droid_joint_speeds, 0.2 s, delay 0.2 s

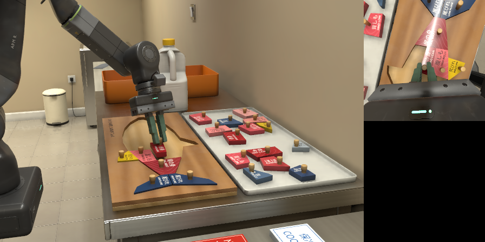R joints -11 29 104 -29 47 101, 509 -50 61, 12 -34 -93, -94 -35 0, 12. Torso joints 450. Base. Camera 372 -1033 417, 19 94 -30, 98 -20 -2

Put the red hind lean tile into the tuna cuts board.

[0.00, 0.02, -0.01, -0.01, -0.01, 0.01, 1.00, 0.000, 0.000, 0.000, 0.00]
